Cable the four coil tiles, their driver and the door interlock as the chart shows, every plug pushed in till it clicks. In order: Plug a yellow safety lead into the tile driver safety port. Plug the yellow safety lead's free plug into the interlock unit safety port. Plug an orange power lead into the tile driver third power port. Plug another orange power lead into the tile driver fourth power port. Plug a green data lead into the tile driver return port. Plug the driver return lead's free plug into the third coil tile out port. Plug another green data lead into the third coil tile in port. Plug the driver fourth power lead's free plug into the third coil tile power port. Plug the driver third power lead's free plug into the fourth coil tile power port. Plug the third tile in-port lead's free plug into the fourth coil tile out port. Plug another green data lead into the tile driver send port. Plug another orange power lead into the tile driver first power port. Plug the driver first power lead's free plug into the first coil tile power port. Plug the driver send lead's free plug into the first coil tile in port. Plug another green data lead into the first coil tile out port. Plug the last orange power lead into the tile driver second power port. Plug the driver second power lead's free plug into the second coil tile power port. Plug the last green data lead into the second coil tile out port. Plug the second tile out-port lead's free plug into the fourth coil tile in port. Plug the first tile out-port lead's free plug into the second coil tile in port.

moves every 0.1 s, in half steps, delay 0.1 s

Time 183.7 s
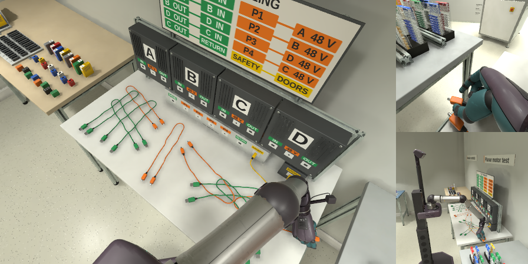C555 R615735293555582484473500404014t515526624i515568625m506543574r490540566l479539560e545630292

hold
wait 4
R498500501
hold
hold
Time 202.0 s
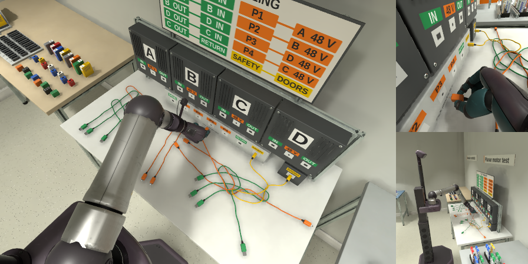C555 R514727410543575551577500436002t514535624i517558626m507545562r490543556l478542551e467621347

R509498511499518502500
R508498508
R508498510
R508498508500502500500
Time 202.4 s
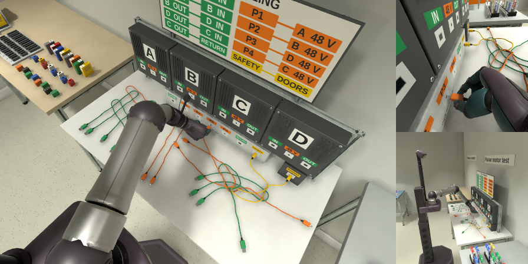C555 R516727412547575546570500429002t517535625i517558626m507545562r490543556l478542551e468625347

R506498508
hold
R506498502
hold
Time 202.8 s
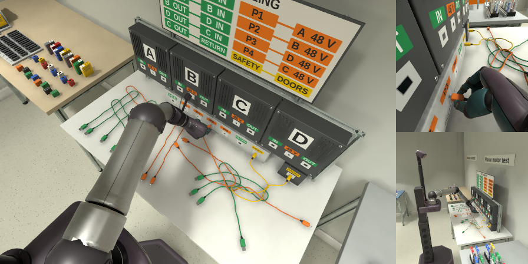C555 R516727413547576546570500428002t516535625i517558626m507545562r490543556l478542551e468627347

hold
hold
hold
R505496497t507529487i505470485
R503494497t507530486i505469484
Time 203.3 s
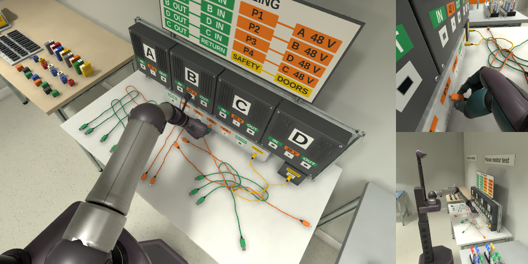C555 R516727414547576546570500428002t516535624i517558626m507545562r490543556l478542551e468627347

R504494499t508530486
R505494504i506470484
R508496508
R511496513
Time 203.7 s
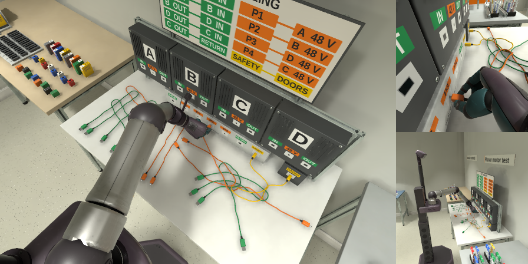C555 R516727414547576546570500428002t515535624i516558626m507545562r490543556l478542551e468627347

R512496516
R514496518
R514496516
R511496513
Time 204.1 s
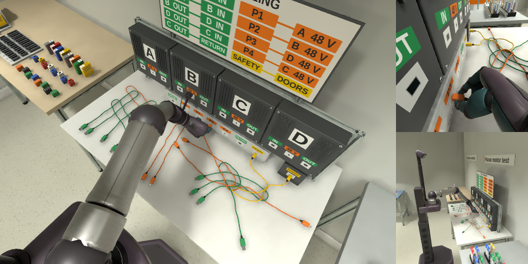C555 R517727415547576545570500428001t514536624i516559626m507545562r490543556l478542551e468629347

R509496513
hold
Rt510527488
Rt505528487
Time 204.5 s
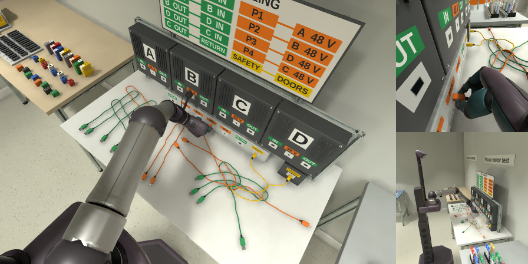C555 R517726416547576545569500428001t513537623i515560626m507545562r490543556l478542551e468630347

hold
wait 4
R503498503t506521492i505474490
R501498498t502507498i502491498
R501498496t500499500i500501500
